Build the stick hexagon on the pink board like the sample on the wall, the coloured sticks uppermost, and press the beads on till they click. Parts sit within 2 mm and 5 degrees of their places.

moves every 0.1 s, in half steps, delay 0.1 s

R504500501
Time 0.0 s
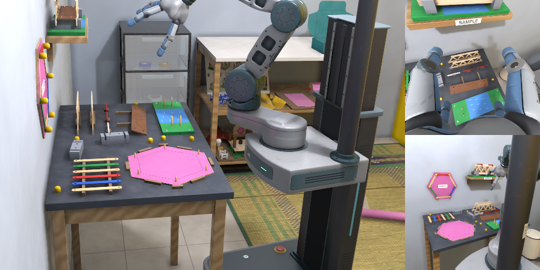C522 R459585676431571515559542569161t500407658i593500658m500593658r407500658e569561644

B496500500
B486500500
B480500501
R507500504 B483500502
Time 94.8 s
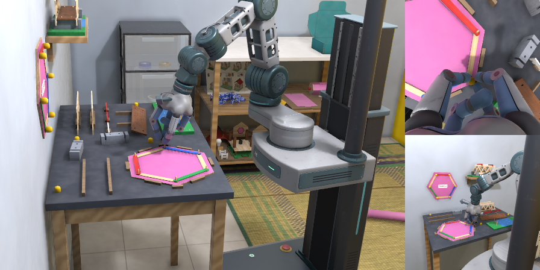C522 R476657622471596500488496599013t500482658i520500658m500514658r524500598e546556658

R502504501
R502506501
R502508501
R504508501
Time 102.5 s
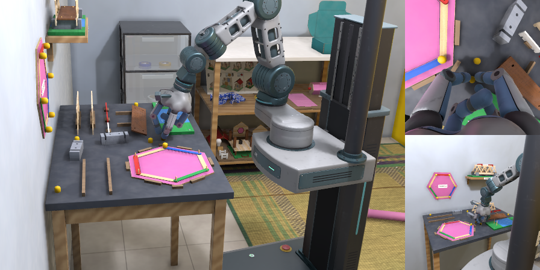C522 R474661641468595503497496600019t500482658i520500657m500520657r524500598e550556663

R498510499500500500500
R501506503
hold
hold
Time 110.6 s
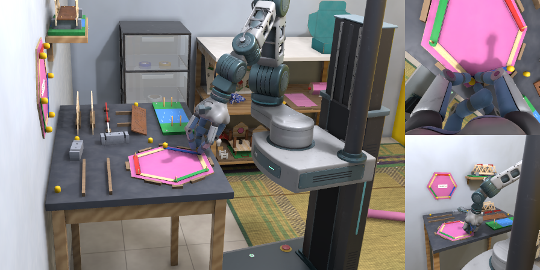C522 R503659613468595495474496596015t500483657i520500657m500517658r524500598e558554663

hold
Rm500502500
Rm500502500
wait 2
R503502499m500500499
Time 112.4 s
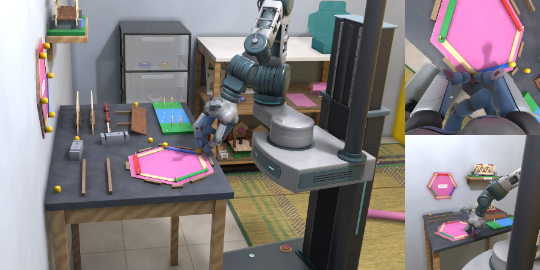C522 R508659613462592490474500596019t500482657i520500657m500520657r524500598e563554668

R503512499
R504514501
R504518501i499500500
R504520501i496500500
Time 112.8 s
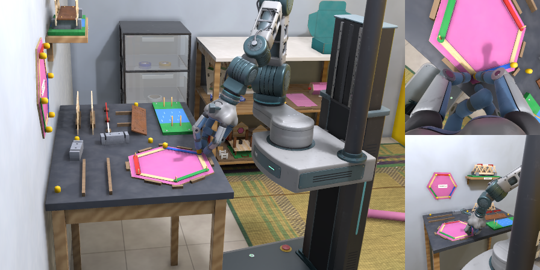C522 R507660613461591489474500597019t500482657i522500657m500520657r524500598e562554667

R503520503i494500500
R505520504i492500500
hold
Ri492500500
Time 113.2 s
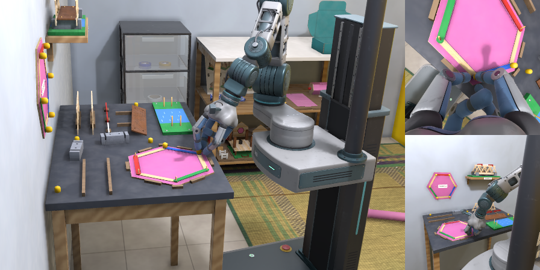C522 R507661613460591489474501597019t500482657i521500658m500520657r524500598e562554666

Ri491500499
hold
R507504504i490500497
R511476505
R505454510i489500494
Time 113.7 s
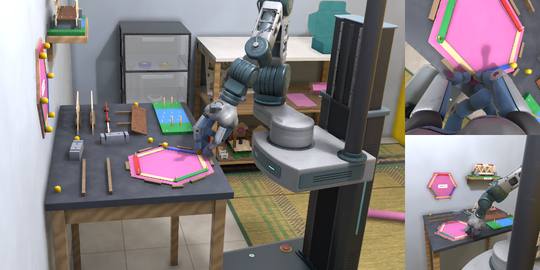C522 R507660613460591489474500597019t500482657i521500659m500520657r524500598e563554667

R493444517501502496500i496500496
R468454528501506496500i505500500
R439468540501508496500i508500503
R421480547501510496500i507500503
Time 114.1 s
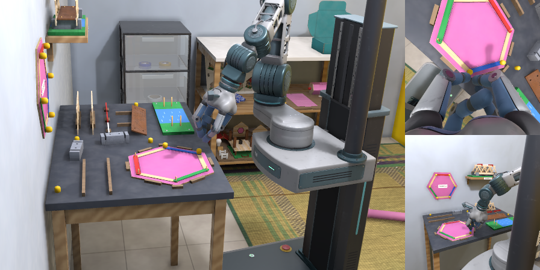C522 R505651617462592490475500597019t500482657i513500654m500520657r524500598e566554674

R409490549501512496500
R407498549501512496500
R407504549501512496500
R412510546501512498500
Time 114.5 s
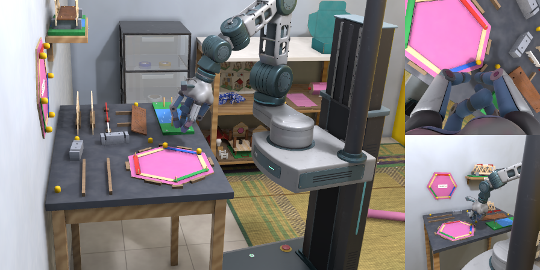C522 R487648627465593494483500599019t500482657i519500657m500520657r524500598e563553670

R423514539501510498500i501500500
R438520531500508500500
R454526521500506500500
R471530512
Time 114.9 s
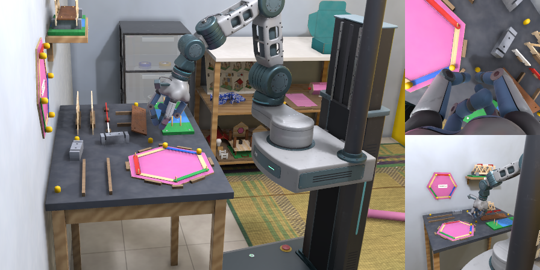C522 R471650635467594496490500599019t500482657i520500657m500520657r524500598e552555665

R486526504
R496518501
hold
hold
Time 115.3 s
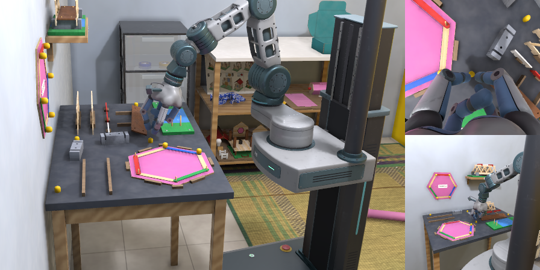C522 R466655637467594497491500600019t500482657i520500657m500520657r524500598e546556663

hold
hold
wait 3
R500504500502502501500
R499510497504502501500
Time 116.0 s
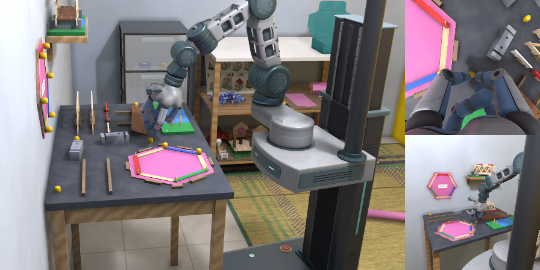C522 R466655637467594497491500600019t500482657i520500657m500520657r524500598e546556663

R495516496504500501500
R495522496504500501500
R492524498504502501500
R493526496504502501500
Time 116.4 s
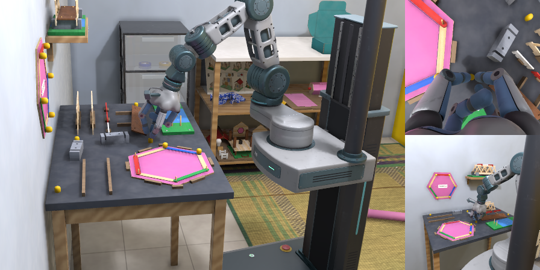C522 R465659636466594500492497600019t500482657i520500657m500520657r524500598e544556661

R494522498
R498518499
R500510500
R500506500
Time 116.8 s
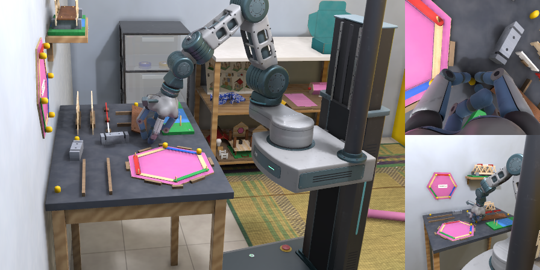C522 R463663636466594501493496600019t500482657i520500657m500520657r524500598e540558659

hold
hold
R502500501
Rt500500501
hold
R502500501
Rt500500499
hold
hold
Rm500498500
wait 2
Rm500498500
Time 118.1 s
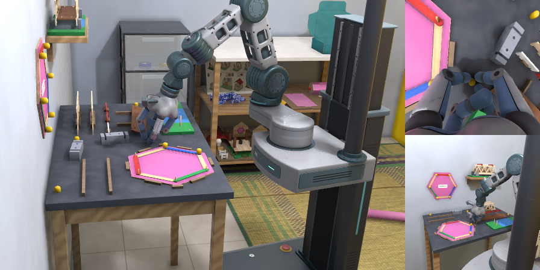C522 R463663636466594501493496600017t500482657i520500657m500518657r524500598e540558659

Rm500498500
hold
Rm500498500
Rm500498500
hold
Rm500498500
Rm500498500
hold
Rm500498500
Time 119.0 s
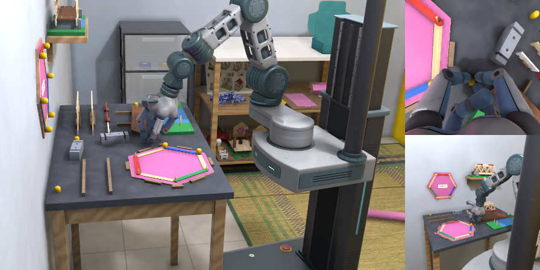C522 R463663636466594501493496600013t500482657i520500657m500514657r524500598e540558659

Rt500500501
Rt500501501
Rt500502500m500498500
hold
Rt500502499m500497499
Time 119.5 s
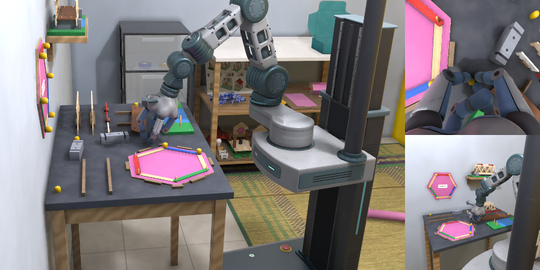C522 R463663636466594501493496600013t500482658i520500657m500513658r524500598e540558659

Rm500496498
Rt500502499
R504500501m500496498
R506488500t500500499
